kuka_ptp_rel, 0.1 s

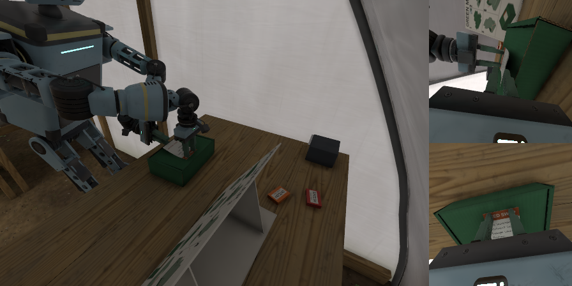R joints 99 15 -89 52 83 -82 55, 626 -150 88, 0 0 -100, -30 -95 0, 35. L joints 90 -1 -117 91 -16 -80 23, 516 -119 103, 93 -31 -18, -17 6 -98, 12. Torso joints 463. Base. Camera 826 -745 544, -14 82 -56, 98 18 1

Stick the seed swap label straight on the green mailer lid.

R: GRIP(34.6)
L: PTP_REL {A1 -0.27, A2 0.50, A3 -0.11, A4 2.23, A5 -0.41, A6 -1.85, A7 -0.48}
